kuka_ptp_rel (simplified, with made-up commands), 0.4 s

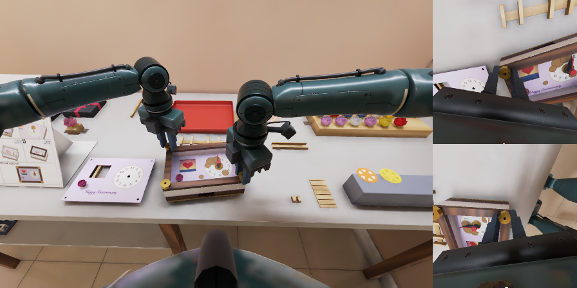R joints 98 28 -101 111 94 -80 -32, 393 -67 77, 0 0 -100, -91 -41 0, 22. L joints 89 33 -91 90 89 -88 32, 501 140 79, 0 0 -100, -43 -90 0, 24. Torso joints 325. Base. Head 0 44. Camera 111 0 457, 72 0 -69, 0 -100 0

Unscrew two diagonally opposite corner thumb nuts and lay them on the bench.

R: PTP_REL {A1 -0.28, A2 0.09, A3 0.45, A4 0.18, A5 -0.38, A6 -0.38, A7 -47.12}
R: GRIP(0.3)
L: PTP_REL {A1 0.11, A2 0.02, A3 -0.03, A4 0.01, A5 0.15, A6 0.00, A7 47.27}
L: GRIP(0.0)
